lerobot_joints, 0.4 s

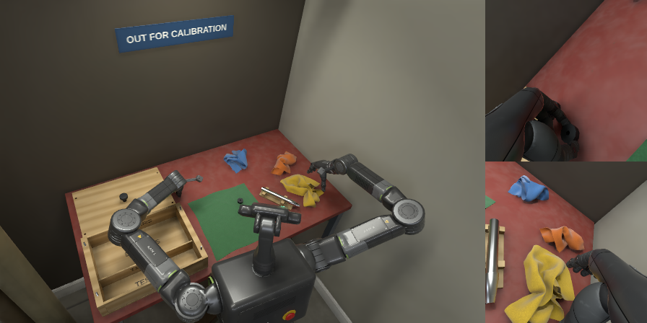R joints 33 123 -25 112 114 -45 9, 405 -473 999, 0 0 -100, 100 0 0, 96, tips 15 -12 123, 21 106 124, 4 106 125, -13 107 122, -28 104 102. L joints 111 28 -110 83 72 -53 57, 648 112 866, 0 0 -100, -99 14 0, 11, tips 15 -28 124, 15 -64 125, 7 -45 63, -10 -43 56, -22 -42 51. Torso joints 192. Base. Camera -317 306 2026, 64 -34 -69, -39 -91 9
{"right_j1.pos": 32.8, "right_j2.pos": 123.4, "right_j3.pos": -24.9, "right_j4.pos": 112.5, "right_j5.pos": 114.1, "right_j6.pos": -45.1, "right_j7.pos": 8.6, "right_grip.pos": 100, "right_thumb_x.pos": 14.9, "right_thumb_y.pos": -12.0, "right_thumb_z.pos": 123.1, "right_index_x.pos": 21.1, "right_index_y.pos": 105.6, "right_index_z.pos": 124.2, "right_middle_x.pos": 3.9, "right_middle_y.pos": 106.3, "right_middle_z.pos": 125.3, "right_ring_x.pos": -12.6, "right_ring_y.pos": 106.7, "right_ring_z.pos": 121.6, "right_little_x.pos": -28.2, "right_little_y.pos": 104.3, "right_little_z.pos": 102.2, "left_j1.pos": 111.2, "left_j2.pos": 28.3, "left_j3.pos": -110.2, "left_j4.pos": 83.0, "left_j5.pos": 71.8, "left_j6.pos": -53.1, "left_j7.pos": 56.9, "left_grip.pos": 12, "left_thumb_x.pos": 15.0, "left_thumb_y.pos": -28.4, "left_thumb_z.pos": 123.8, "left_index_x.pos": 15.0, "left_index_y.pos": -64.5, "left_index_z.pos": 125.3, "left_middle_x.pos": 6.7, "left_middle_y.pos": -44.9, "left_middle_z.pos": 63.0, "left_ring_x.pos": -10.0, "left_ring_y.pos": -43.3, "left_ring_z.pos": 55.8, "left_little_x.pos": -21.6, "left_little_y.pos": -41.6, "left_little_z.pos": 50.9, "t1.pos": 191.6, "forward.pos": 0.0, "left.pos": 0.0, "turn_left.pos": 0.0}

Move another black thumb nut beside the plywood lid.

{"right_j1.pos": 32.9, "right_j2.pos": 123.4, "right_j3.pos": -24.9, "right_j4.pos": 112.5, "right_j5.pos": 114.1, "right_j6.pos": -45.1, "right_j7.pos": 8.6, "right_grip.pos": 100, "right_thumb_x.pos": 14.9, "right_thumb_y.pos": -12.0, "right_thumb_z.pos": 123.1, "right_index_x.pos": 21.1, "right_index_y.pos": 105.6, "right_index_z.pos": 124.3, "right_middle_x.pos": 3.9, "right_middle_y.pos": 106.3, "right_middle_z.pos": 125.3, "right_ring_x.pos": -12.6, "right_ring_y.pos": 106.7, "right_ring_z.pos": 121.6, "right_little_x.pos": -28.2, "right_little_y.pos": 104.3, "right_little_z.pos": 102.2, "left_j1.pos": 111.2, "left_j2.pos": 28.5, "left_j3.pos": -110.2, "left_j4.pos": 83.1, "left_j5.pos": 71.8, "left_j6.pos": -53.1, "left_j7.pos": 57.0, "left_grip.pos": 10, "left_thumb_x.pos": 14.9, "left_thumb_y.pos": -28.4, "left_thumb_z.pos": 123.8, "left_index_x.pos": 15.0, "left_index_y.pos": -64.6, "left_index_z.pos": 125.3, "left_middle_x.pos": 6.7, "left_middle_y.pos": -45.0, "left_middle_z.pos": 63.1, "left_ring_x.pos": -10.1, "left_ring_y.pos": -43.6, "left_ring_z.pos": 55.5, "left_little_x.pos": -21.2, "left_little_y.pos": -41.6, "left_little_z.pos": 50.9, "t1.pos": 191.6, "forward.pos": 0.0, "left.pos": 0.0, "turn_left.pos": 0.0}
